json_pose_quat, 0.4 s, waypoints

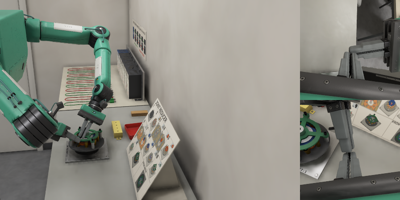R 386 -118 154, 71 28 -65, 57 -77 30, 4. L 406 -98 165, -41 -57 -71, -87 0 50, 5. Base. Camera 609 -1414 843, 6 93 -37, 100 -6 1
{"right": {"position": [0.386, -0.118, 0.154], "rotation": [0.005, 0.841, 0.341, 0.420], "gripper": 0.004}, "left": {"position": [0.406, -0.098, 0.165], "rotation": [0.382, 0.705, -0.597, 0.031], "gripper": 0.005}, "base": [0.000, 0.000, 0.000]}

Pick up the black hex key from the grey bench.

{"right": {"position": [0.388, -0.118, 0.153], "rotation": [0.007, 0.840, 0.342, 0.420], "gripper": 0.026}, "left": {"position": [0.406, -0.097, 0.165], "rotation": [0.383, 0.704, -0.597, 0.029], "gripper": 0.000}}
